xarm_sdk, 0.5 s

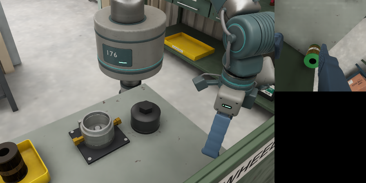R 561 472 140, -1 -1 -100, -99 14 1, 80. Base. Camera 998 423 567, -73 -28 -62, -36 93 1
arm.set_servo_cartesian([561.3, 472.0, 140.1, 179.5, -0.4, -98.0])
arm.set_gripper_position(753)
base.move(0.0, 0.0, 0.0)

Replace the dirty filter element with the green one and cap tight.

arm.set_servo_cartesian([535.2, 536.7, 126.2, 179.5, -0.5, -97.9])
